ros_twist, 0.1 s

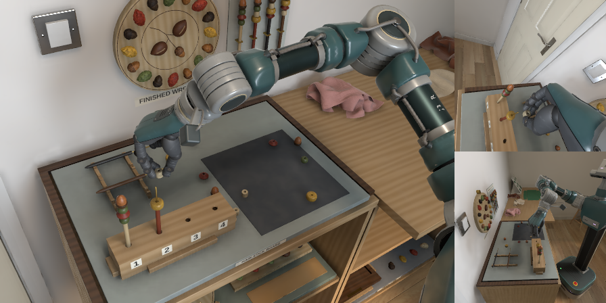R 582 -17 229, 0 0 -100, 96 27 0, 7, tips 15 34 124, 25 56 126, 6 56 125, -11 43 56, -22 42 51. Base. Camera 224 427 785, 33 -66 -67, -87 -49 5

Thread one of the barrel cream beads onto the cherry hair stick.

twist: {linear: {x: 0.000, y: 0.000, z: 0.000}, angular: {x: 0.00, y: 0.00, z: 0.00}}
gripper: {position: 0.000}
thumb: {thumb_x: 0.017, thumb_y: -0.007, thumb_z: -0.003}
index: {index_x: 0.000, index_y: 0.000, index_z: 0.000}
middle: {middle_x: 0.002, middle_y: 0.017, middle_z: 0.001}
ring: {ring_x: 0.000, ring_y: 0.000, ring_z: 0.000}
little: {little_x: 0.000, little_y: 0.000, little_z: 0.000}
cmd_vel: {linear: {x: 0.000, y: 0.000}, angular: {z: 0.00}}
